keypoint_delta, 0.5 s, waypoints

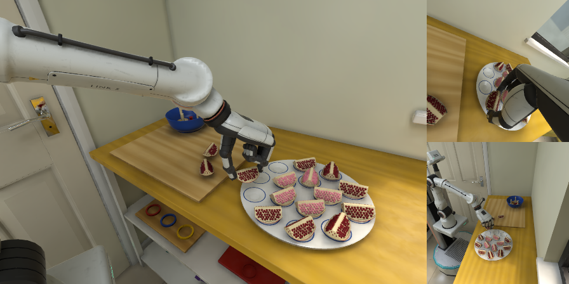R 59 368 497, -1 100 -1, 95 1 32, 37, tips 21 27 177, 21 106 178, 9 64 89, -14 61 80, -31 59 73. Base. Camera 452, -4 48 88, 100 9 0

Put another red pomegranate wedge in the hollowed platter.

R519541478518501500486500500t500506500i501493499m500499500r500500500l501500500 B500500500
